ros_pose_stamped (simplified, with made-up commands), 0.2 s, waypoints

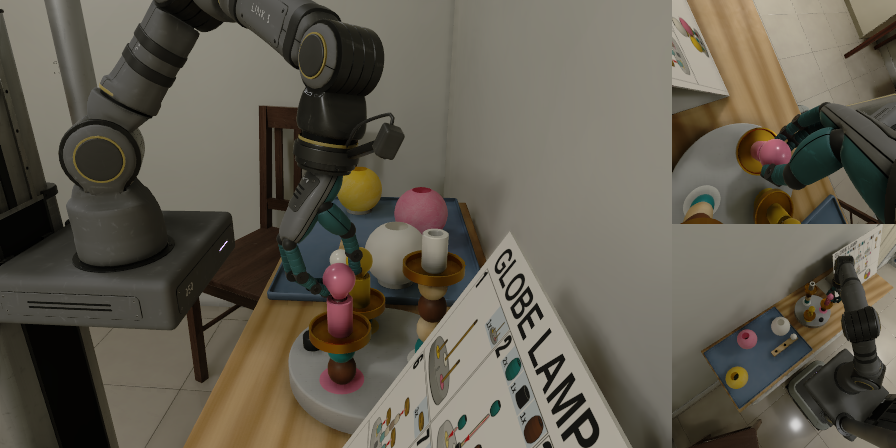R 420 -199 164, 41 16 -90, -83 -34 -44, 25, tips 13 20 104, 18 59 105, 3 57 105. Base. Camera 479 -659 410, -12 92 -38, 99 12 -3
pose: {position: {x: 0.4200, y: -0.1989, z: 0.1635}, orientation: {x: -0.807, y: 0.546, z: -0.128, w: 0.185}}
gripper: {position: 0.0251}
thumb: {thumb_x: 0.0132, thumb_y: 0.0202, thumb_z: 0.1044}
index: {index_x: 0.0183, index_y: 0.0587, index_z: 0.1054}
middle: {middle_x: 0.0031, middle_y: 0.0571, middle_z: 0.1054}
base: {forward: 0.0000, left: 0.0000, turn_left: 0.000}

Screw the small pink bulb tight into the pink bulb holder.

pose: {position: {x: 0.4197, y: -0.1983, z: 0.1632}, orientation: {x: -0.667, y: 0.710, z: -0.166, w: 0.152}}
gripper: {position: 0.0104}
thumb: {thumb_x: 0.0147, thumb_y: 0.0342, thumb_z: 0.1007}
index: {index_x: 0.0170, index_y: 0.0499, index_z: 0.1036}
middle: {middle_x: 0.0033, middle_y: 0.0527, middle_z: 0.1041}
base: {forward: 0.0000, left: -0.0001, turn_left: 0.000}
